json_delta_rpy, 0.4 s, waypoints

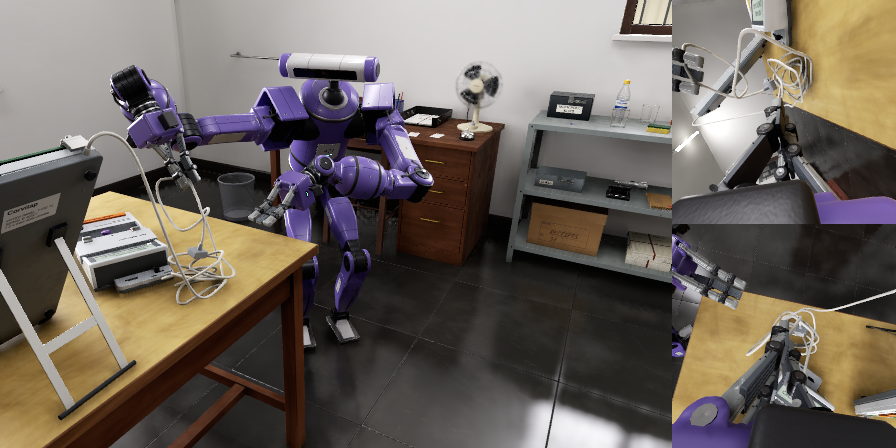R 673 -508 1010, 36 39 -85, 71 -71 -2, 0. L 657 -329 886, 56 -77 -31, -19 25 -95, 0. Camera 1815 -474 1376, -88 26 -40, 28 96 1

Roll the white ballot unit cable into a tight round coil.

{"right": {"position": {"x": -0.1, "y": -0.2, "z": 0.4}, "rotation": {"roll": 0.0, "pitch": -0.1, "yaw": 0.0}}, "left": {"position": {"x": -0.2, "y": -0.2, "z": 0.0}}}
